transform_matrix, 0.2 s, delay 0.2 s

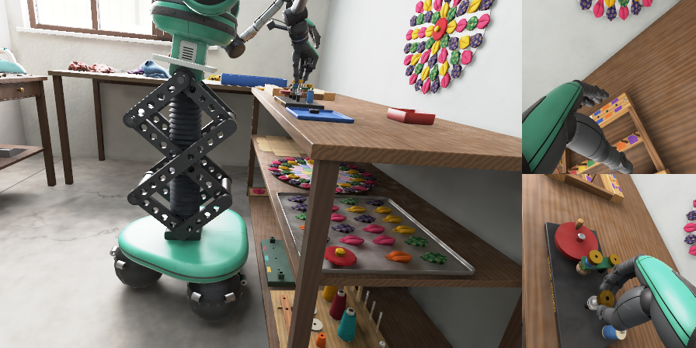R 373 -5 898, 1 1 -100, 65 76 1, 19, tips 14 29 124, 24 63 125, 6 64 125, -10 43 56, -22 42 51. L 468 392 1051, 0 0 -100, -100 0 0, 96, tips 15 12 123, 21 -106 124, 4 -106 125, -13 -107 122, -28 -104 102. Base. Camera 119 -1169 916, 12 94 -31, 99 -10 9
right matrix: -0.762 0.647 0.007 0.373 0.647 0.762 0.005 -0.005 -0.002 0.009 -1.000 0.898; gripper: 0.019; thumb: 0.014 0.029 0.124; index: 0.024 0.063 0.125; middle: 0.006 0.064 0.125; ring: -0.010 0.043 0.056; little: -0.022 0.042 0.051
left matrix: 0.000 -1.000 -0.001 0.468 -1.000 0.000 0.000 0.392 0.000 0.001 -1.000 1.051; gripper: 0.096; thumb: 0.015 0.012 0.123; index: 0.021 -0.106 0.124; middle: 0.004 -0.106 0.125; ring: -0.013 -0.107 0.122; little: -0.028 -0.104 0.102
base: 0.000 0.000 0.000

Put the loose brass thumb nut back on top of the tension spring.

right matrix: -0.762 0.648 0.008 0.374 0.648 0.762 0.005 -0.005 -0.002 0.009 -1.000 0.896; gripper: 0.004; thumb: 0.015 0.042 0.121; index: 0.023 0.058 0.124; middle: 0.006 0.058 0.122; ring: -0.010 0.043 0.055; little: -0.021 0.041 0.051
